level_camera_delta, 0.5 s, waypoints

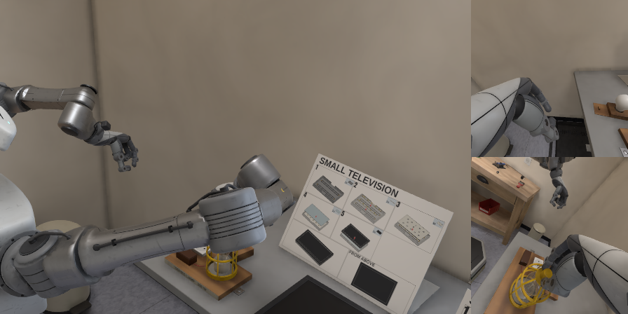R -1 835 1217, -2 100 2, -57 -3 82, 13, tips 16 33 134, 26 62 136, 7 62 136, -12 46 60. L -281 821 1478, 42 89 -18, -35 -3 -94, 5, tips 17 -35 122, 19 -66 124, 7 -47 80, -11 -43 71. Camera 1010, 2 46 89, 100 -4 0

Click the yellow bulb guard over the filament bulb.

R500515500500500500487t501514496i498493498m499493497r500501500 L500500500500500500499t500499500i500500500m500500500r500499500
